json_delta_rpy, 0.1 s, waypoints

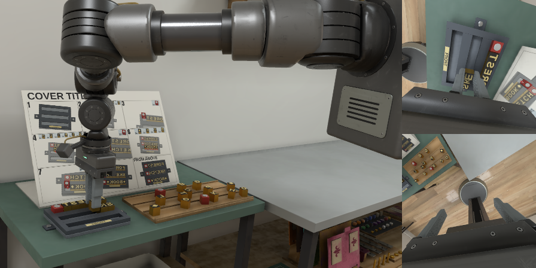R 317 8 451, 0 0 -100, 0 -100 0, 110. L 433 558 48, 0 0 -100, 95 31 0, 20. Camera -509 710 430, 90 -39 -21, -37 -92 10

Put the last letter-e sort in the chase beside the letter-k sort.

{"right": {"position": {"x": 0.2, "y": -0.2, "z": 0.2}}, "left": {"position": {"x": 1.6, "y": -3.7, "z": -15.6}, "rotation": {"roll": 0.0, "pitch": -0.1, "yaw": -0.5}, "grip": 0.00}}
